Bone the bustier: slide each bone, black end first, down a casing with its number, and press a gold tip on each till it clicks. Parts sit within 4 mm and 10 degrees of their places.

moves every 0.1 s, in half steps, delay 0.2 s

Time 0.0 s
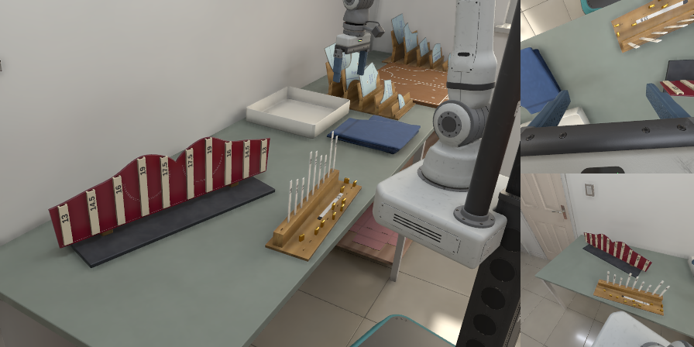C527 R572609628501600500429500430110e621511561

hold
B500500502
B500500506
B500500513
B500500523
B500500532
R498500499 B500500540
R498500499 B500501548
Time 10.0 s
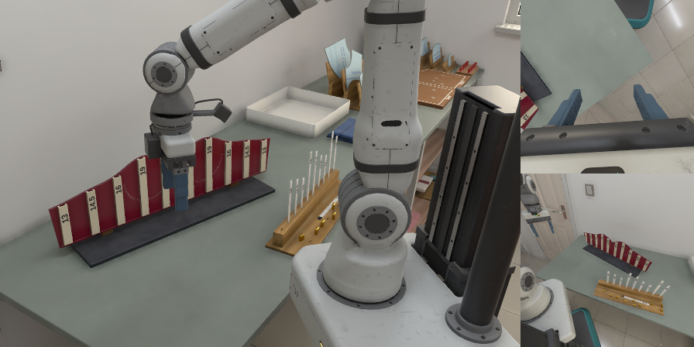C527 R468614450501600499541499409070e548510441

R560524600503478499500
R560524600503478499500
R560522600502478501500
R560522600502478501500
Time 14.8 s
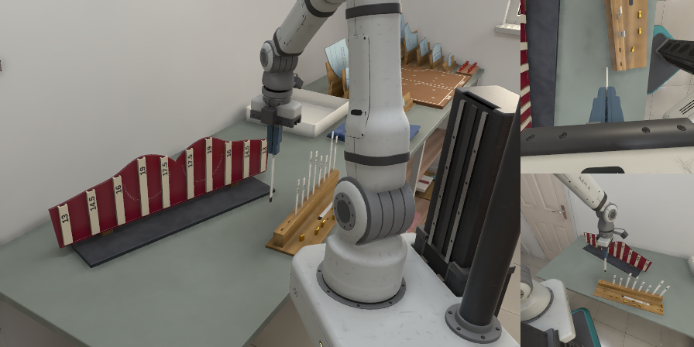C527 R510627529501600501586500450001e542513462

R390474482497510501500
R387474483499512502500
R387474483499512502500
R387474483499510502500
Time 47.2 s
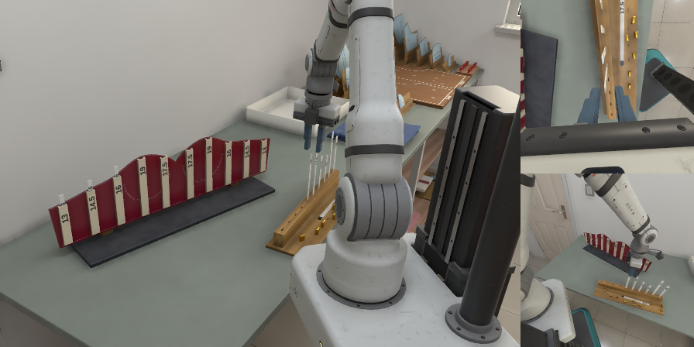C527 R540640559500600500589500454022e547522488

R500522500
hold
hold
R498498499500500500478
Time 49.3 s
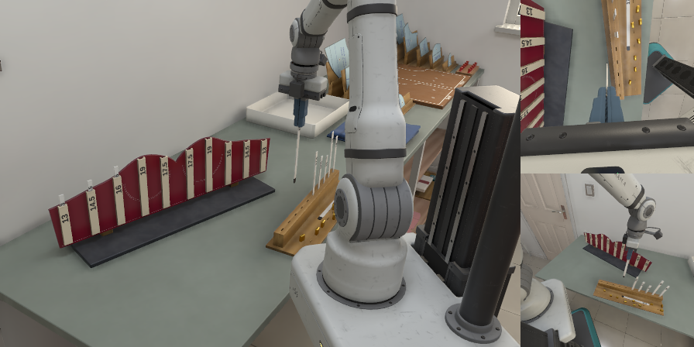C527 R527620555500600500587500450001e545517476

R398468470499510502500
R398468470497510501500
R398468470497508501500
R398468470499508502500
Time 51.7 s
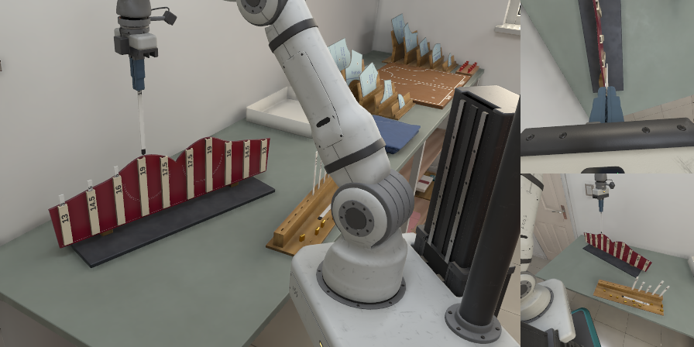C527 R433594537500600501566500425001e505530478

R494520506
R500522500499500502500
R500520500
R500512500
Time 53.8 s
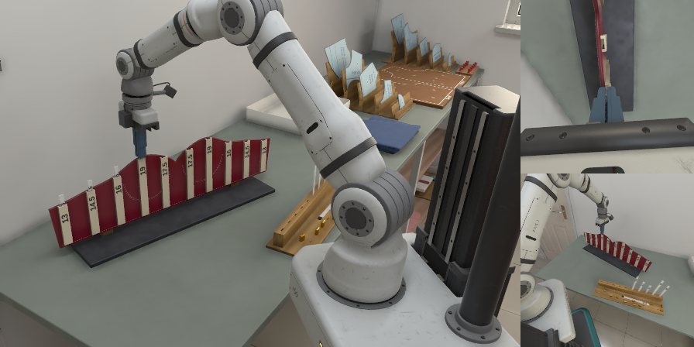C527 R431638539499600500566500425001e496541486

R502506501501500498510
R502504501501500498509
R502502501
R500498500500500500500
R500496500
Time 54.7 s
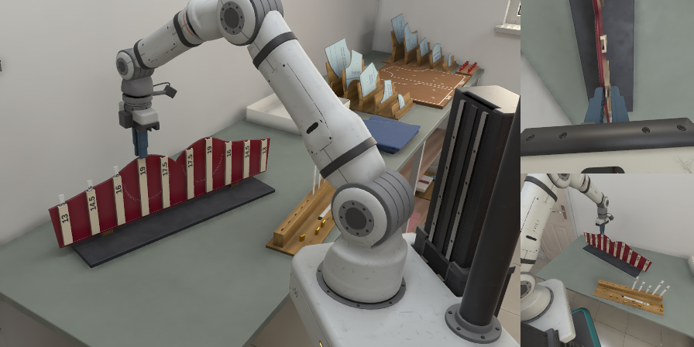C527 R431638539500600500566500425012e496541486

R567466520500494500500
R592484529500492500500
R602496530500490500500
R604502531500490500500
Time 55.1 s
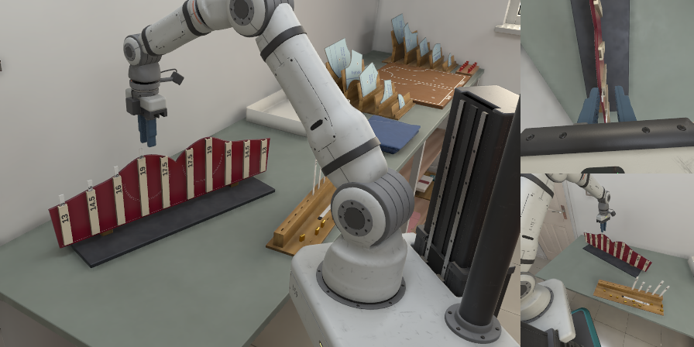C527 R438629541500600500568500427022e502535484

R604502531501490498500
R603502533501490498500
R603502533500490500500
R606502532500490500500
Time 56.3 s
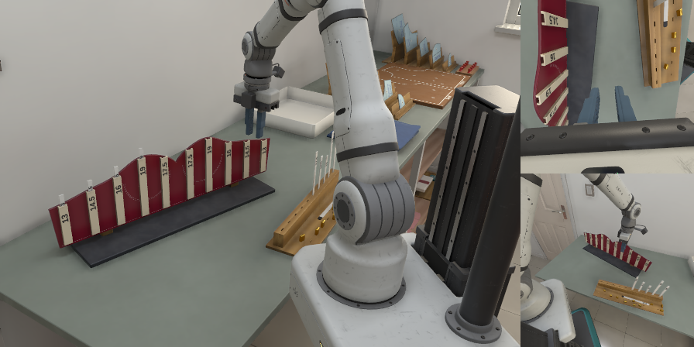C527 R504630561499600500583500444022e533524487

R604502531501490498500
R596502528500492500500
R584502526500492500500
R559502519
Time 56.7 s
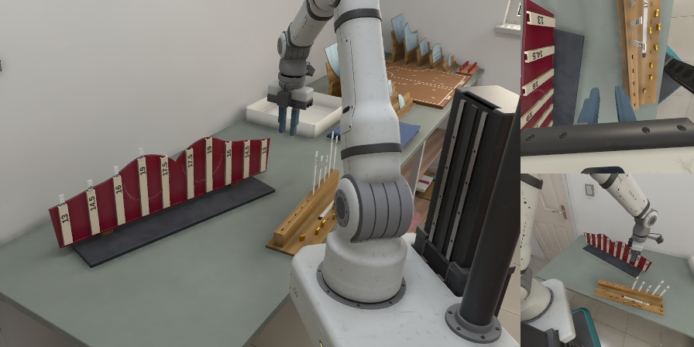C527 R526631567500600500587500450022e542524490

R535502510501496498500
R514500503
hold
hold
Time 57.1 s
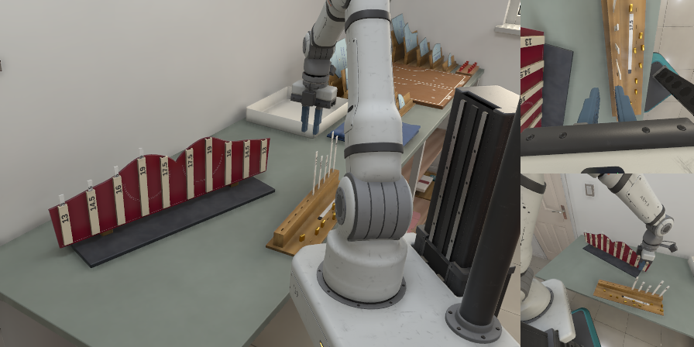C527 R540631571500600500589500454022e547525493

hold
hold
R513520492
R526540486
R527550484
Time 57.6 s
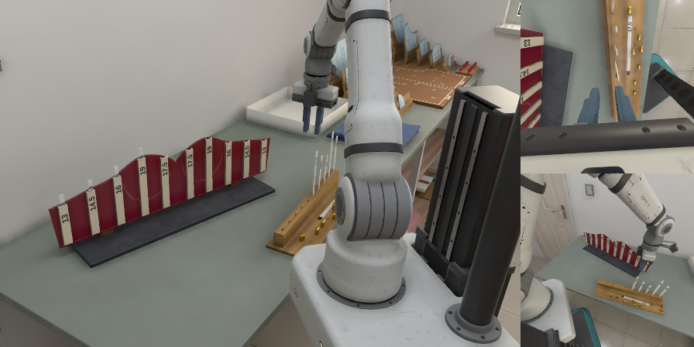C527 R540631571500600500589500454022e547525493

R521548488
R511544493
R505542498
R500540500
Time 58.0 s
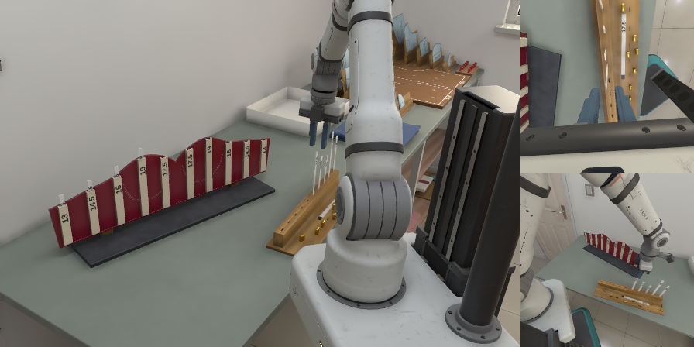C527 R545642568500600500589500454022e549526495

R500534500
R500522500
hold
hold
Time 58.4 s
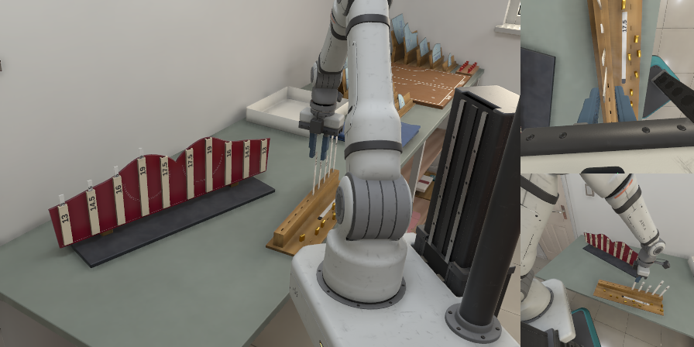C527 R545650568500600500589500454022e549529499

R500498500500500500478
hold
hold
hold
hold
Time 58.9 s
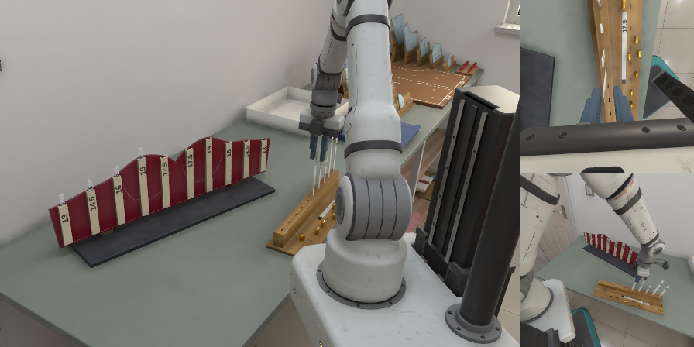C527 R545650568500600500589500454013e549530500

hold
hold
hold
R500476500
R500448500
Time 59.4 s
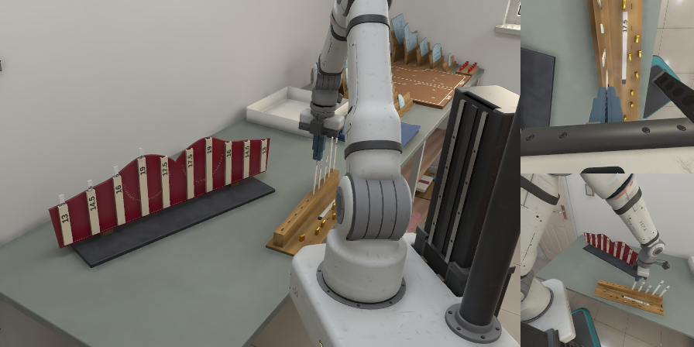C527 R545650568500600500589500454001e549530500

R499422497
R494410498500502500500
R472412496500504500500
R446424489500506500500
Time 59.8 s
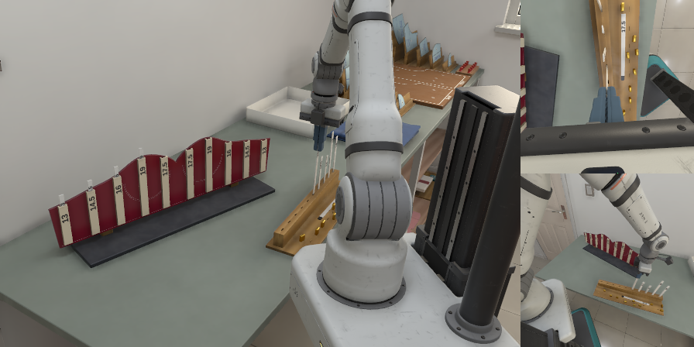C527 R545640568500600500589500454001e549526495

R419440484500508500500
R405454481500512500500
R399464481500512500500
R397464480497512501500
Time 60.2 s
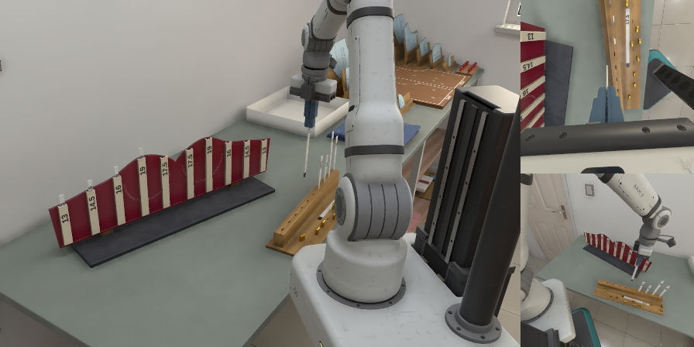C527 R535624566500600500587500450001e546521486

R397462478497512501500
R399462479499512502500
R399464481500512500500
R399464481500512500500
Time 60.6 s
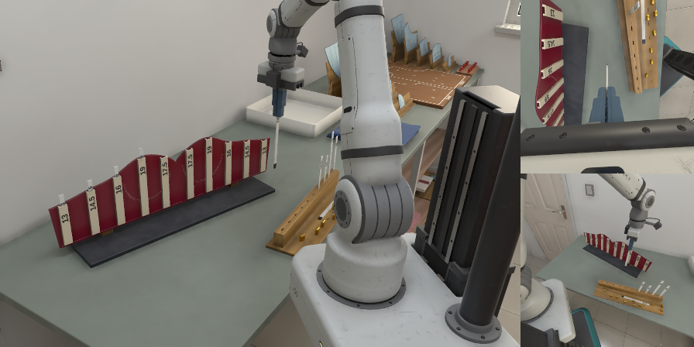C527 R514616562500600500582500443001e539520482

R399464481499512502500
R399464479499512502500
R399464481499512502500
R398466487500512500500
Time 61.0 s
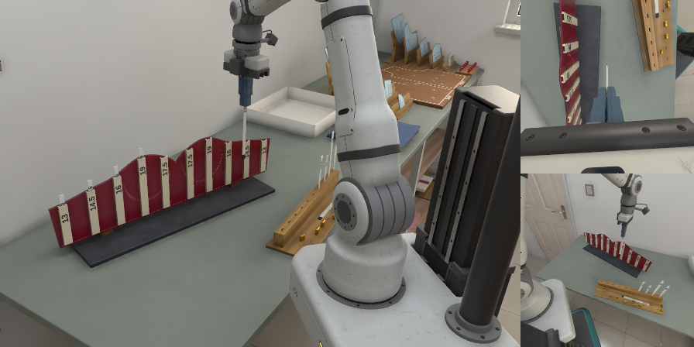C527 R492608558500600500576500435001e532520480

R406476500500512500500
R419486513499512502500
R436498524499510502500
R454502526
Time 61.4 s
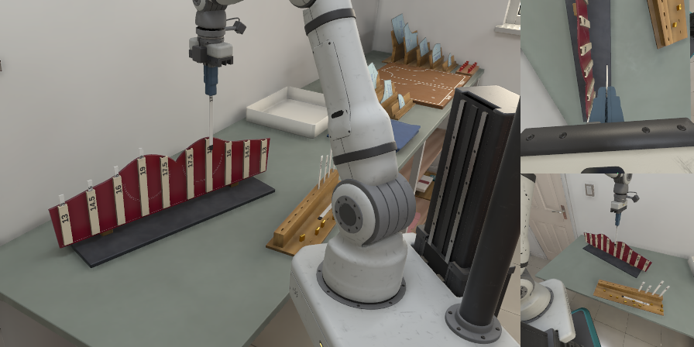C527 R471601555501600500570500429001e523524481

R476504519500502500500
hold
hold
hold
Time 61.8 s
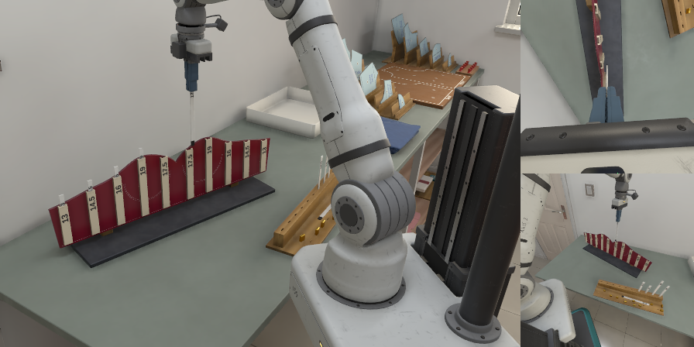C527 R461601560500600500567500426001e516529487

R492504510
R483510517
R486518514
R493522508
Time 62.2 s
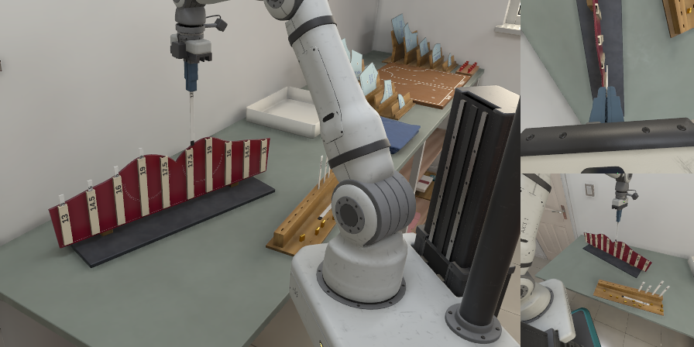C527 R460601561500600500567500425001e516530488

R499522502
R500522500
R500514500
hold
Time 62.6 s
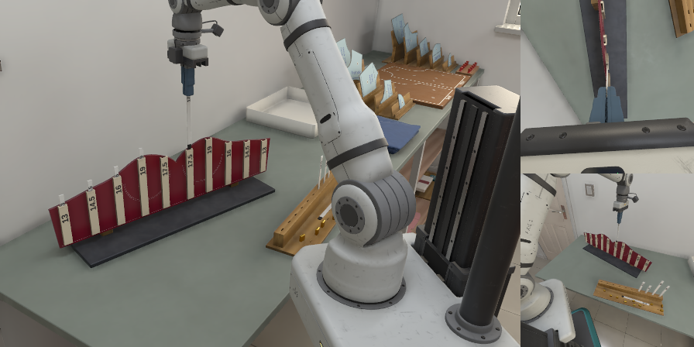C527 R458605563500600500567500425001e513533490

hold
R500524500
R500550500
R500578500
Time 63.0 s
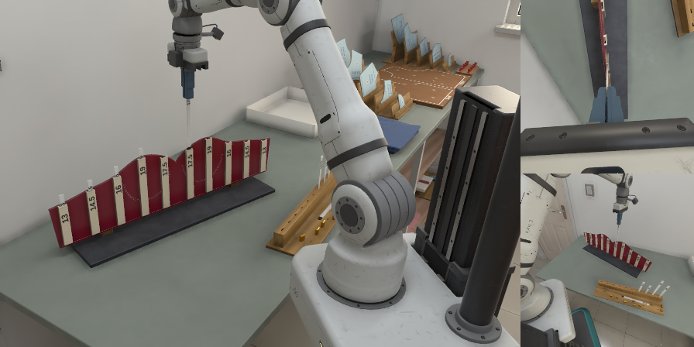C527 R458607563500600500567500425001e513533491

R500596500
R502608501
R502608501
R502592501
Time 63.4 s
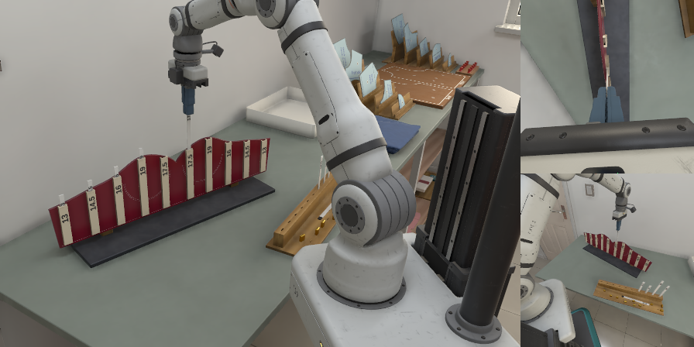C527 R458620563500600500567500426001e512535493

R502572501
R502550501
R503534499
R503520499
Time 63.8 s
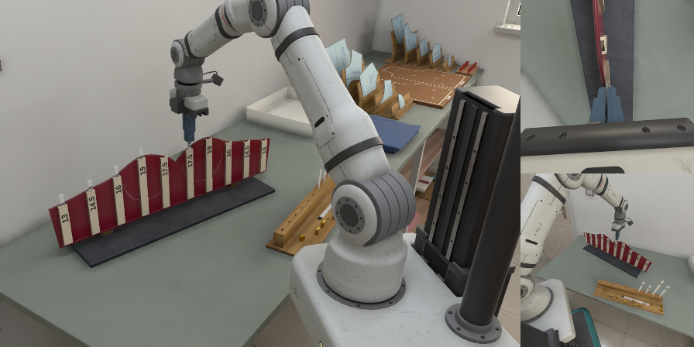C527 R458638563500600500567500426001e509540497

hold
hold
R502508501498502499510
R502504501498502499509
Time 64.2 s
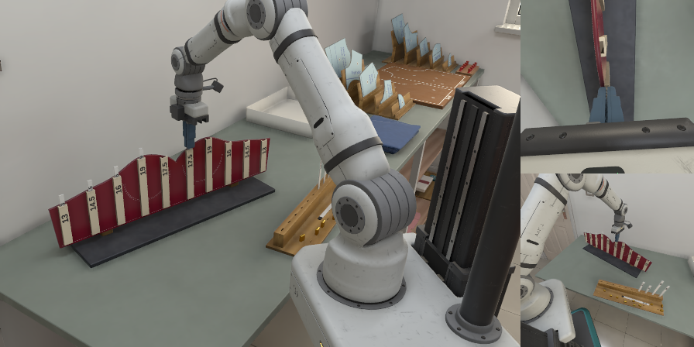C527 R458641563499600500567501426001e508541498

R502502501
hold
hold
R499498502502500501513
R499478502
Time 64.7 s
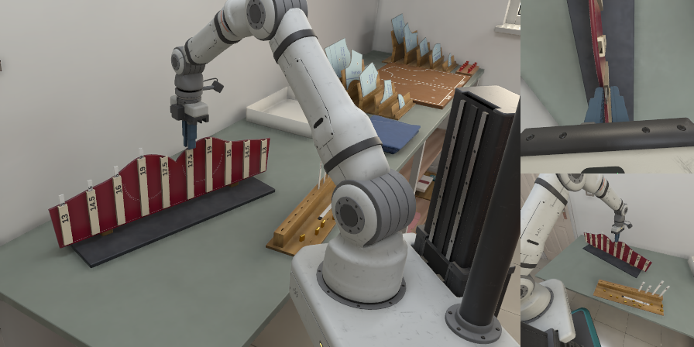C527 R458641563500600499566500425009e508541498

R506456502500498500500
R534454506500496500500
R565468515500492500500
R589486519500490500500
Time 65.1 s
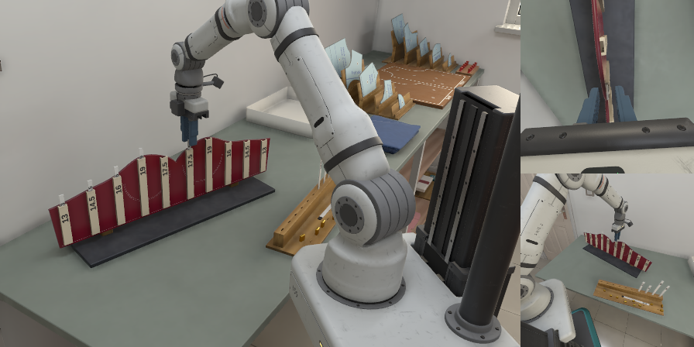C527 R459637563500600500567500425022e509539497

R599500521500488500500
R603508520501488498500
R603508520501488498500
R603506522500488500500
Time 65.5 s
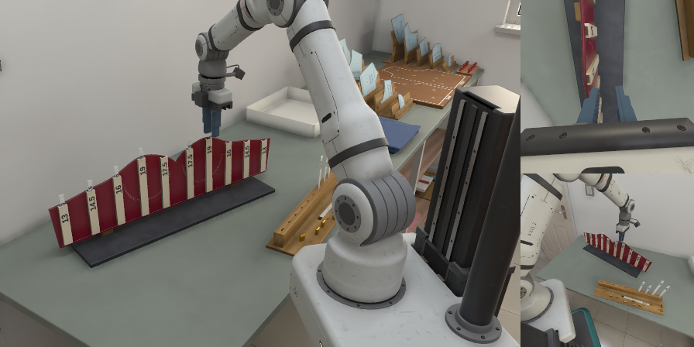C527 R475633567499600500572501430022e518534496

R603506522500486500500
R604508523501486498500
R603508522501488498500
R603508520501488498500
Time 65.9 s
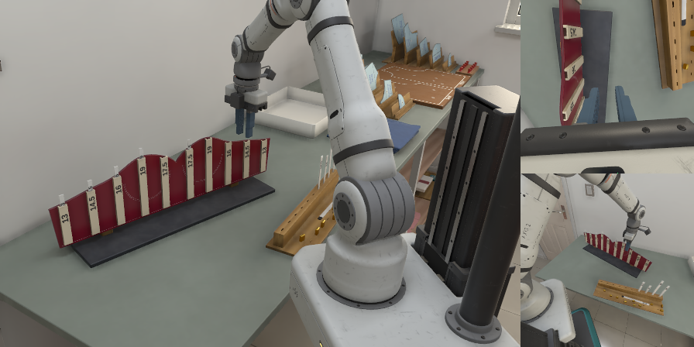C527 R497635571499600500578501437022e528531497

R603508520500488500500
R603506522500488500500
R601508521501488498500
R597508520501488498500
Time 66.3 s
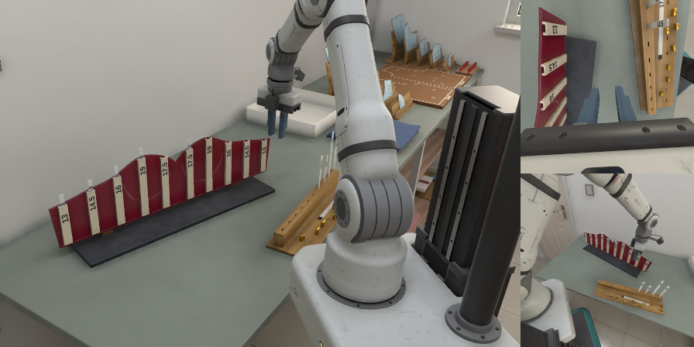C527 R519637575499600500583501445022e538530499

R588506517501490498500
R564504512500492500500
R538502507
R516500504
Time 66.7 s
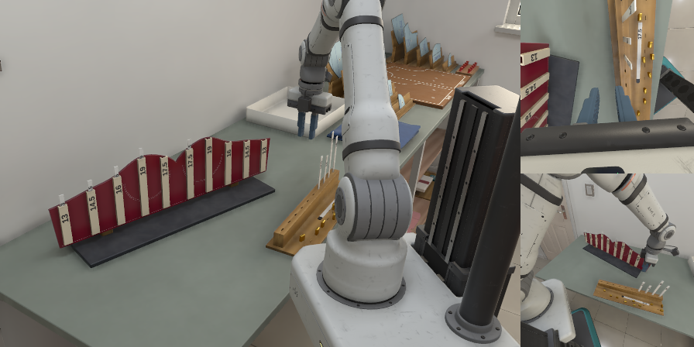C527 R540638580500600500588500452022e547531501

R504500501501500498500
hold
hold
R513520494
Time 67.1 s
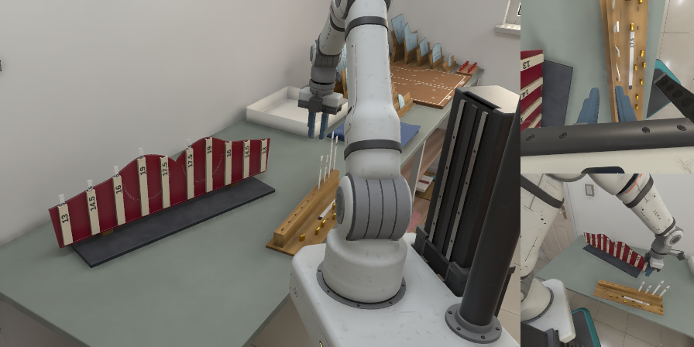C527 R545638580500600500589500454022e549531502

R524540485
R527550484
R519546488
R511544493
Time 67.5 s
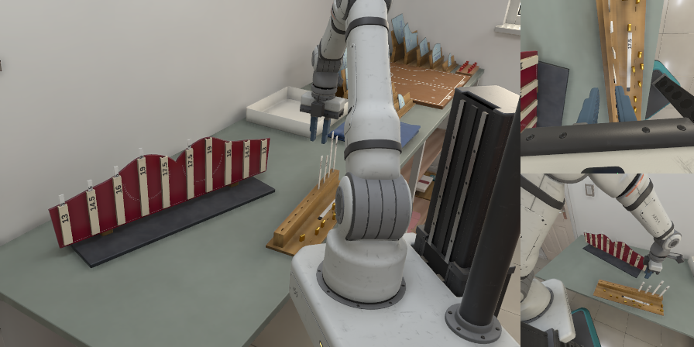C527 R547643579500600500589500454022e550532503

R505542498
R503540499
R500534500
R500520500
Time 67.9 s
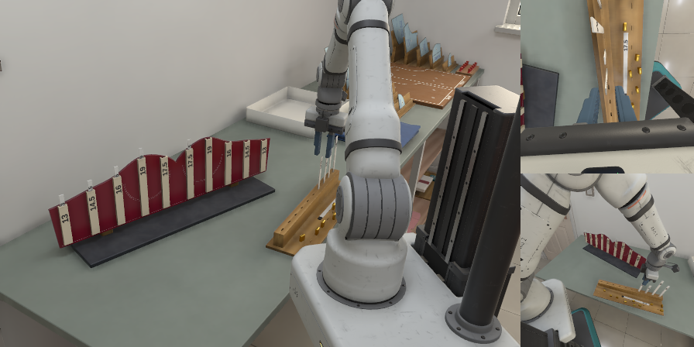C527 R550652577500600500589500454022e551535506

R498508499
hold
R500500500500500500478
hold
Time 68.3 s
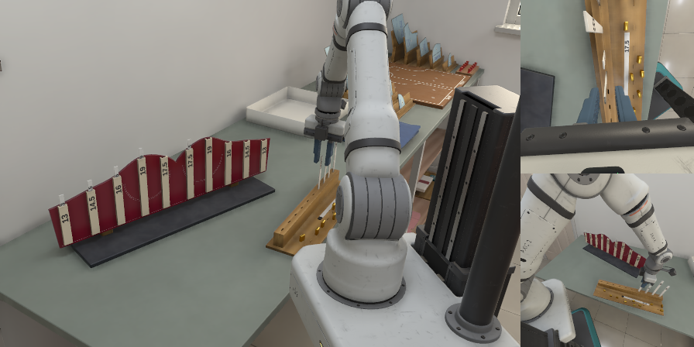C527 R550657577500600500589500454022e551537509

hold
hold
hold
R500498500
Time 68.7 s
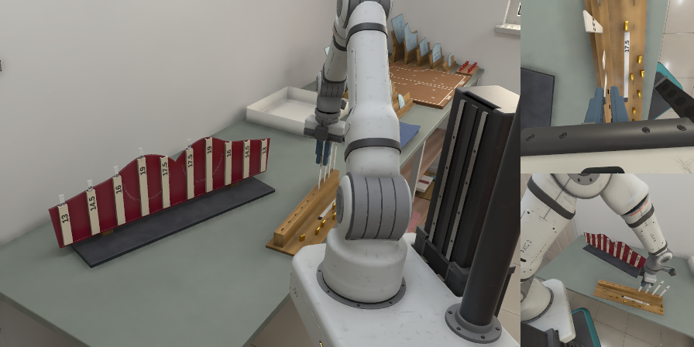C527 R550657577500600500589500454005e551537509

hold
hold
hold
R500474500
R500446500
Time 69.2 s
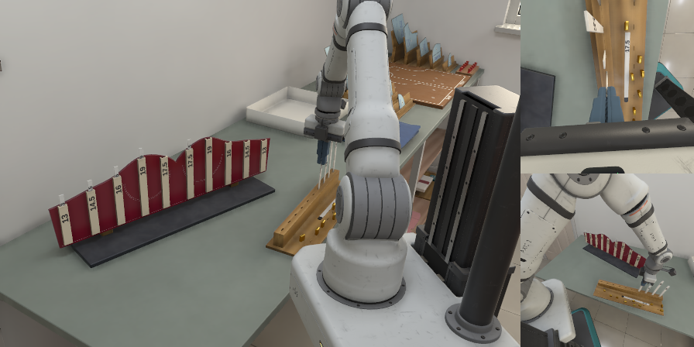C527 R550657577500600500589500454001e551537509

R500420500
R493408502
R470410506500504500500
R445420510500510500500
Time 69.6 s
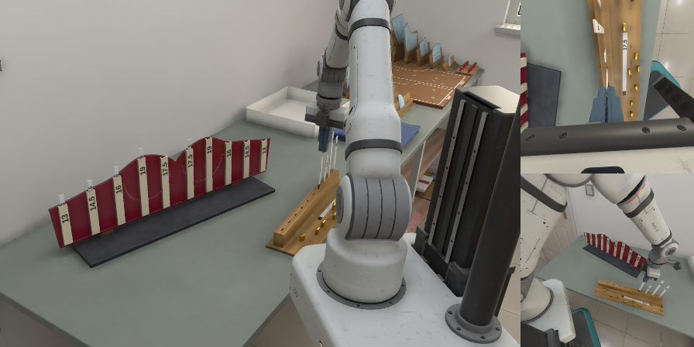C527 R550645578500600500589500454001e551533504

R420436516498516499500
R406446519498518499500
R399454521500520500500
R399454521499520502500
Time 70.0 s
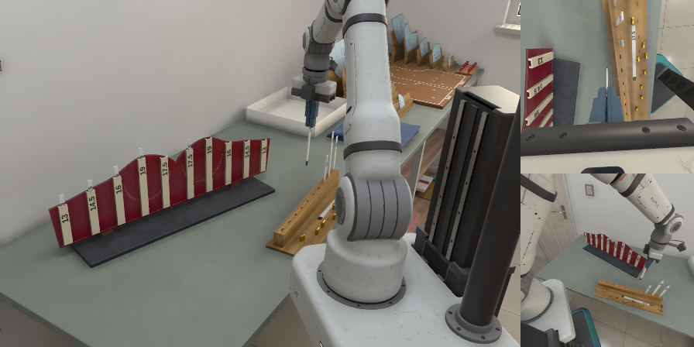C527 R537629580500600500584500446001e547529498

R399454521499520502500
R401460526499520502500
R410470531500518500500
R421482536500516500500
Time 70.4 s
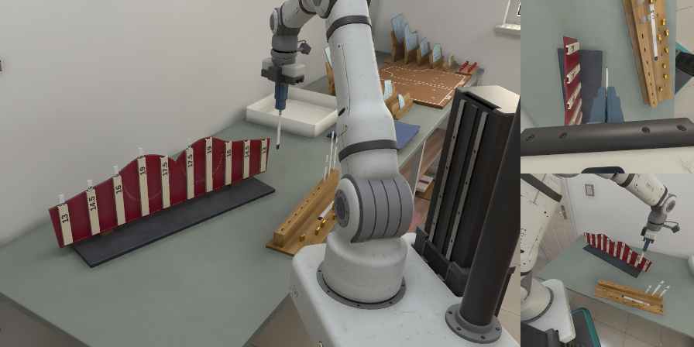C527 R516619585500600500575500434001e538531500

R440494536500514500500
R456502533499510502500
R478504520
R493502508502502501500
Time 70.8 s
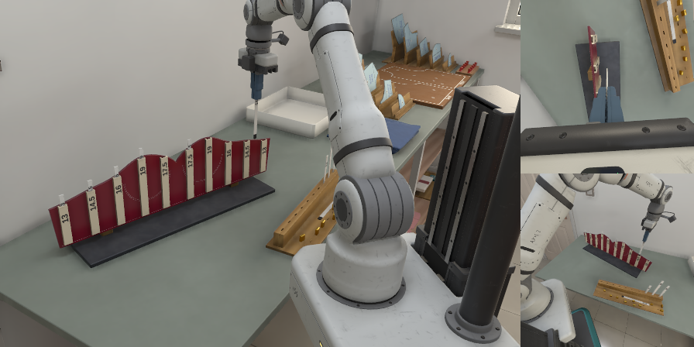C527 R501616592501600500567499426001e530538506

hold
hold
R494504506
R487508512
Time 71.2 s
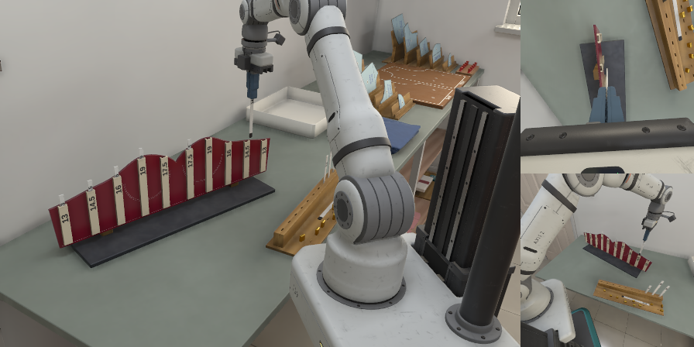C527 R499616594500600500566500425001e528540508

R485512514
R488512510
R494514504
R497516501
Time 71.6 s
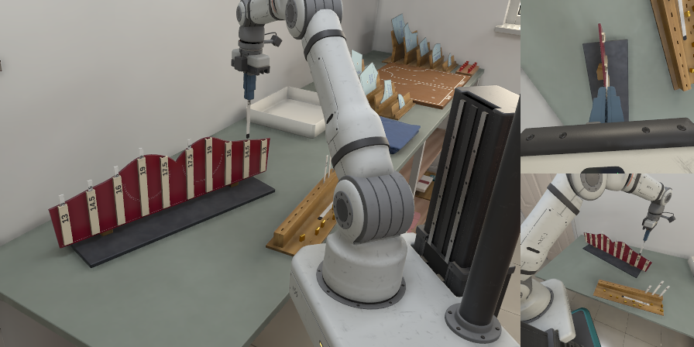C527 R497618597500600500566500425001e527543510

R500518500
R500516500
R500510500
R500506500
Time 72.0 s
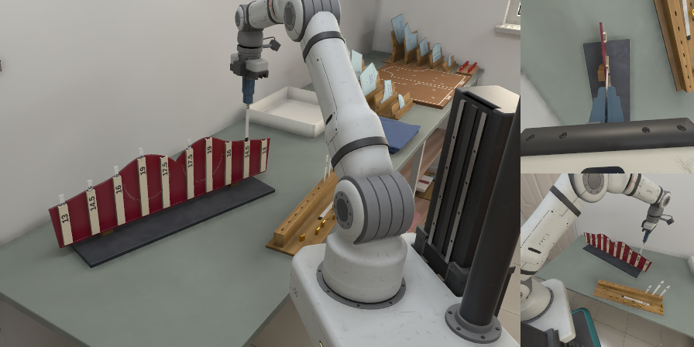C527 R496621597500600500566500425001e526544511

hold
hold
R500528500
R500556500
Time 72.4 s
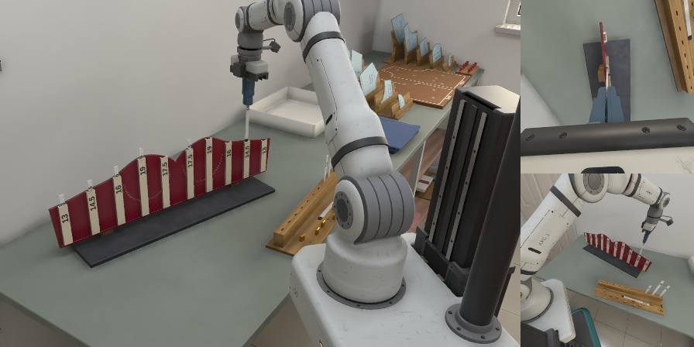C527 R496622597500600500566500425001e526545511

R500588500
R500604500
R500600500
R500582500
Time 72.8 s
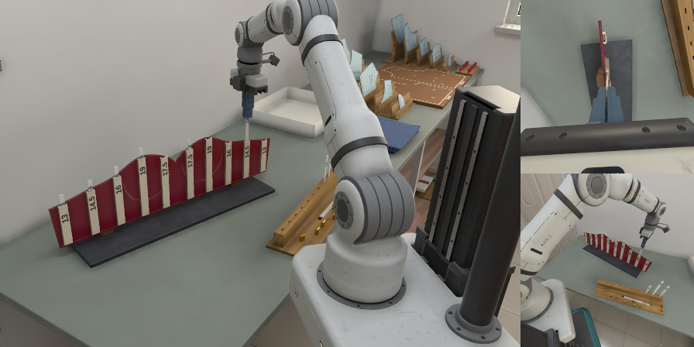C527 R496634597500600500566500425001e526547513

R500558500
R498538499
R499520497
R501510498
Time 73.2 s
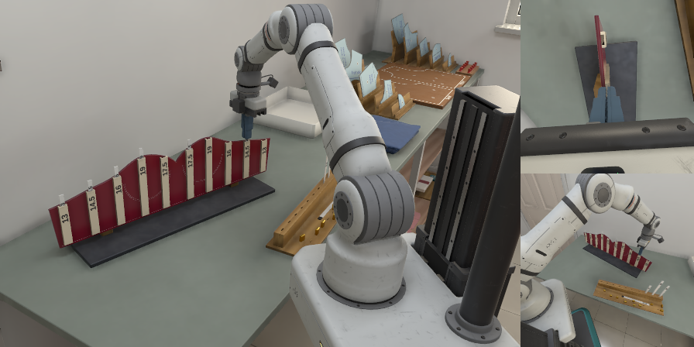C527 R496648597500600500566500425001e524552517

hold
hold
R500506500498500499510
R500502500498500499509
hold
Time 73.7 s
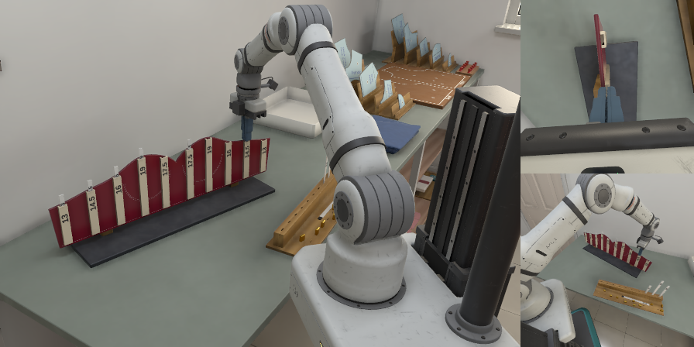C527 R496649597500600501566500425001e524553517

hold
hold
R500494500500500500512
R500474500
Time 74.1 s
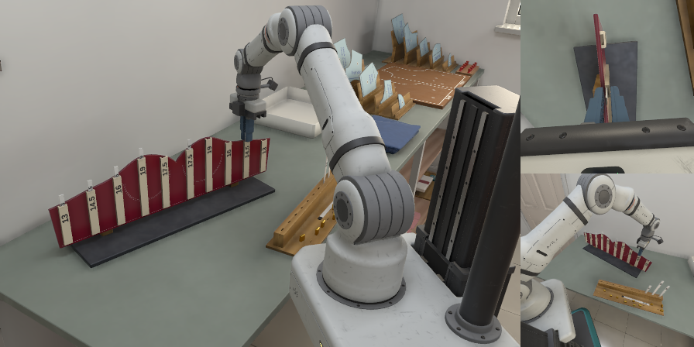C527 R496650597500600500566500425010e524553518

R504456499502498501500
R529454496502494501500
R560466492500488500500
R586484491498484499500
